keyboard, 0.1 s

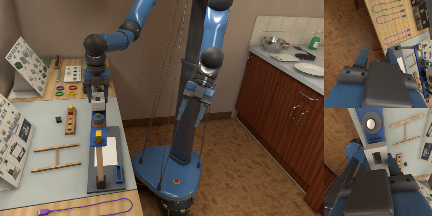R -217 506 870, 0 100 1, -98 0 -21, 52. L 124 450 675, -30 81 -50, -94 -18 28, 51. Base. Camera 813, 4 52 85, 100 -8 0

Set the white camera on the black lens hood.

R> d1 f4 w1 j1 x10
